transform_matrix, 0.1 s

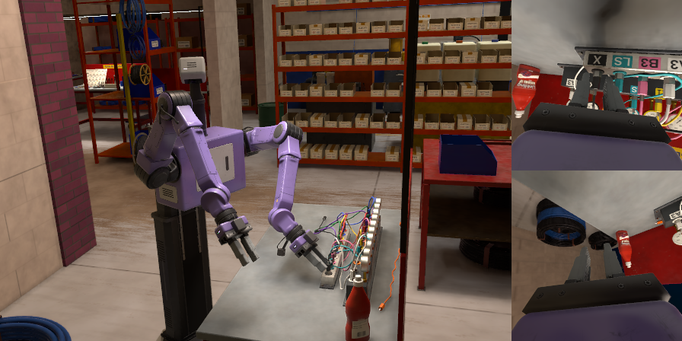R 574 -291 187, 68 -6 -73, 9 100 0, 27. L 627 7 63, 75 14 -64, -18 98 1, 27. Base. Camera 1528 -1254 859, -66 70 -29, 73 68 -5
right matrix: -0.728 0.091 0.680 0.574 0.068 0.996 -0.060 -0.291 -0.683 0.003 -0.731 0.187; gripper: 0.027
left matrix: -0.634 -0.178 0.753 0.627 -0.107 0.984 0.143 0.007 -0.766 0.010 -0.643 0.063; gripper: 0.027
base: 0.000 0.000 0.000

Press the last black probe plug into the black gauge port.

right matrix: -0.728 0.091 0.679 0.574 0.068 0.996 -0.060 -0.291 -0.682 0.002 -0.731 0.187
left matrix: -0.662 -0.178 0.728 0.602 -0.104 0.984 0.145 0.003 -0.743 0.020 -0.670 0.080
